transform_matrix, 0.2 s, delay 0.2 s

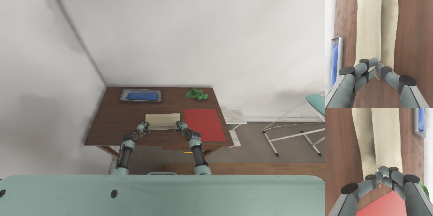R 511 -115 836, 66 23 -72, 74 0 68, 0, tips 0 -1 144, 12 9 147, -12 13 146. L 498 135 836, 64 -30 -71, -74 0 -67, 0, tips 0 1 145, 12 -9 148, -12 -8 145. Base. Head 0 55. Camera 124 25 1630, 57 -1 -82, 0 -100 2
right matrix: -0.157 0.736 0.659 0.511 0.974 0.004 0.227 -0.115 0.164 0.677 -0.717 0.836; gripper: 0.000; thumb: 0.000 -0.001 0.144; index: 0.012 0.009 0.147; middle: -0.012 0.013 0.146
left matrix: -0.196 -0.741 0.642 0.498 -0.955 -0.005 -0.297 0.135 0.223 -0.671 -0.707 0.836; gripper: 0.000; thumb: 0.000 0.001 0.145; index: 0.012 -0.009 0.148; middle: -0.012 -0.008 0.145
base: 0.000 0.000 0.000
head: 0.001 0.959

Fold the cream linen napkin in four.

right matrix: -0.146 0.742 0.654 0.503 0.976 -0.001 0.220 -0.115 0.164 0.670 -0.724 0.831; thumb: 0.000 0.003 0.142; index: 0.012 0.001 0.144; middle: -0.012 0.011 0.144
left matrix: -0.191 -0.744 0.640 0.494 -0.957 -0.005 -0.292 0.135 0.220 -0.668 -0.711 0.830; thumb: 0.000 -0.013 0.137; index: 0.012 0.008 0.140; middle: -0.012 0.002 0.142
head: 0.002 0.959
